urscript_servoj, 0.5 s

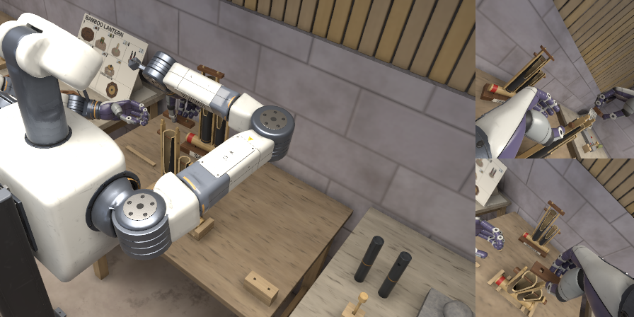R joints 97 10 -84 106 63 -92 87, 485 86 421, -3 1 -100, 99 13 -3, 17, tips 16 30 125, 21 62 125, 3 62 125, -13 72 122, -28 74 109. L joints 37 80 -70 105 25 37 129, 476 247 334, -2 -100 -4, -100 2 1, 30, tips 15 -24 125, 21 -69 125, 3 -69 125, -12 -69 122, -28 -72 110. Torso joints 766. Base. Camera -249 -607 1133, 64 41 -65, 61 -79 10
servoj([1.6900, 0.1743, -1.4679, 1.8457, 1.1020, -1.6141, 1.5143]) # right
rq_move(209) # right
set_thumb([0.016, 0.030, 0.125]) # right
set_index([0.021, 0.062, 0.125]) # right
set_middle([0.003, 0.062, 0.125]) # right
set_ring([-0.013, 0.072, 0.122]) # right
set_little([-0.028, 0.074, 0.109]) # right
servoj([0.6437, 1.3986, -1.2283, 1.8315, 0.4364, 0.6417, 2.2473]) # left
rq_move(176) # left
set_thumb([0.015, -0.024, 0.125]) # left
set_index([0.021, -0.069, 0.125]) # left
set_middle([0.003, -0.069, 0.125]) # left
set_ring([-0.012, -0.069, 0.122]) # left
set_little([-0.028, -0.072, 0.110]) # left
set_torso([0.766])
set_base([0.000, 0.000, 0.0000])

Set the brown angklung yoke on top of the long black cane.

servoj([1.6828, 0.0648, -1.4775, 1.7705, 1.0884, -1.6683, 1.6190]) # right
rq_move(248) # right
set_thumb([0.016, 0.042, 0.122]) # right
set_index([0.020, 0.056, 0.123]) # right
set_middle([0.004, 0.057, 0.122]) # right
servoj([0.6434, 1.3989, -1.2282, 1.8322, 0.4372, 0.6410, 2.2464]) # left
rq_move(175) # left
set_thumb([0.015, -0.025, 0.124]) # left
set_ring([-0.012, -0.070, 0.122]) # left
set_base([0.000, 0.000, -0.0004])
